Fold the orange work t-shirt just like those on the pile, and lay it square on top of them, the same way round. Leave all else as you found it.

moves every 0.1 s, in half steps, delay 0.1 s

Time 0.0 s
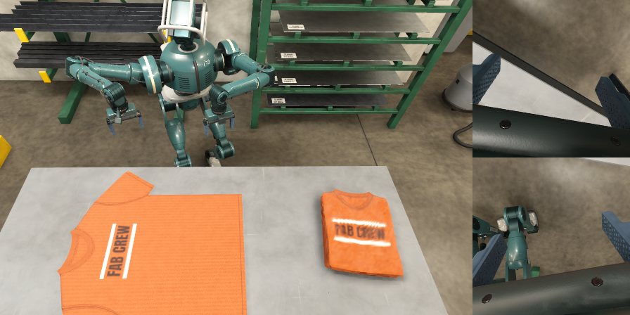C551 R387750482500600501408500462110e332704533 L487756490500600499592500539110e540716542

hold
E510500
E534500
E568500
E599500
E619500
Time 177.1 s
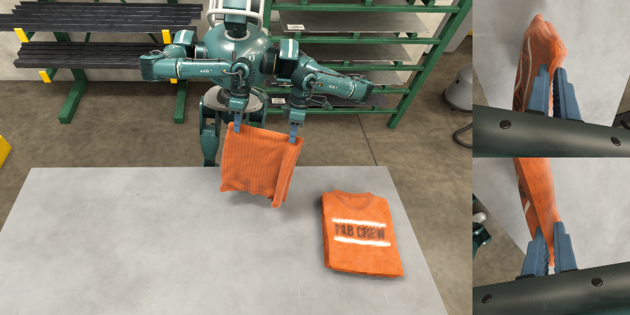C551 R507696434496595469477469408008e439653465 L553694423496595469477469408006e620675473

B484515547
B489510533
B494505517
B499503504
B501504499
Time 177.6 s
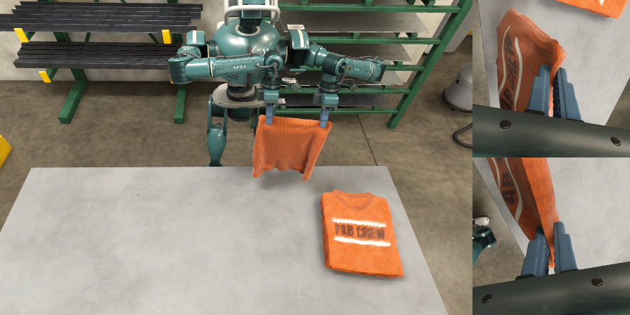C551 R535695444502595469493469405008e459653463 L583694442501595469493469405006e637675498

B501508499
B500513500
B499518500
B499522500
B500525500
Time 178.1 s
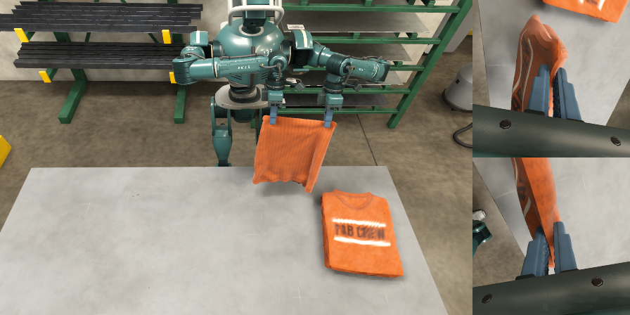C551 R539696444502595469493469405008e464653463 L586694441502595469493469405006e642675498

B500528500
B500531500
B500533500
B500535500
B500537500
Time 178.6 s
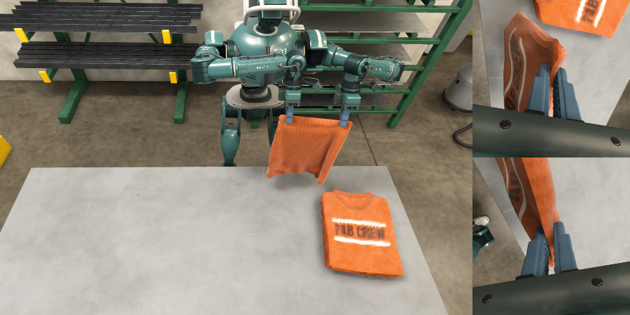C551 R555696445502595469493469405008e479653464 L603694443502595469493469405006e658675499

B500538500
B500538500
B500538500
B500538500
B500537500
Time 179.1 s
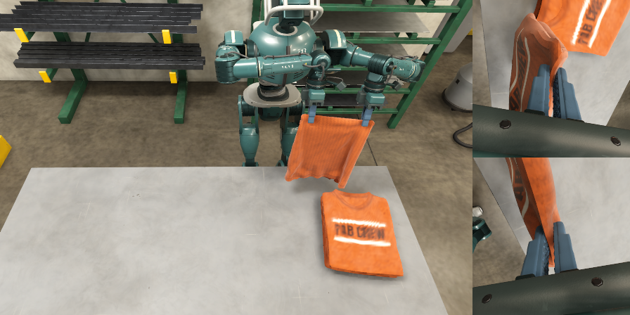C551 R576696447502595469493469405008e500653466 L623694444502595469493469405006e678675500

B500535500
B500533500
B500531500
B500528500
B500525499
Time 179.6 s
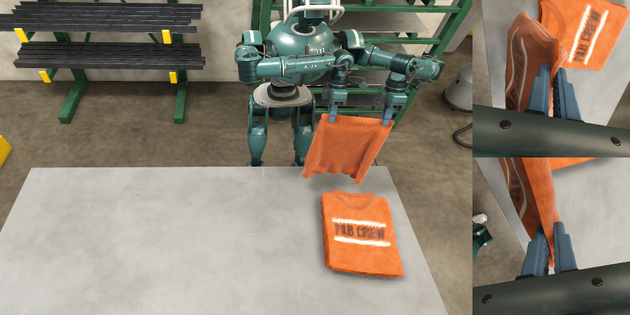C551 R594696448502595469493469405008e518653467 L642694445502595469493469405006e696675501

B500522499
B500518500
B500513500
B500509500
B500505500
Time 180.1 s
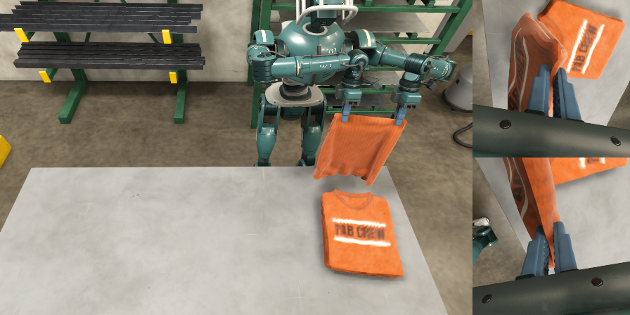C551 R605696449502595469493469405008e529653467 L653694446502595469493469405006e707675502

hold
hold
hold
hold
hold
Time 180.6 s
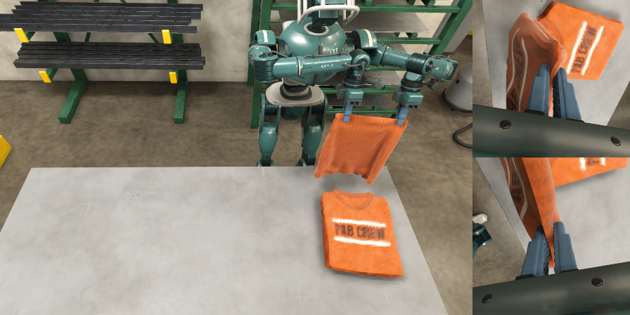C551 R606696449502595469493469405008e530653468 L653694446502595469493469405006e708675502

hold
hold
hold
hold
hold
hold
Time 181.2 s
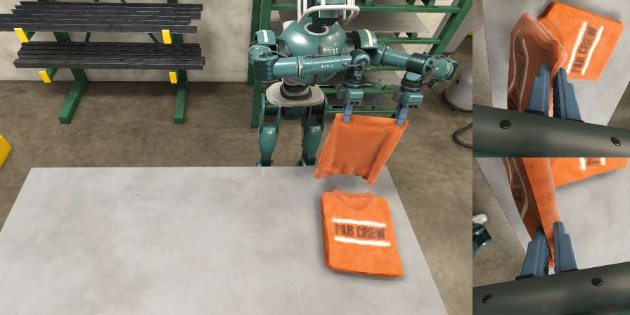C551 R606696449502595469493469405008e530653468 L654694446502595469493469405006e708675502

hold
hold
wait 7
R502500508502500500500 L502500508502500500500
R505500518504500502500 L505500516504500500500
R510502531506502502500 L510500529506502500500
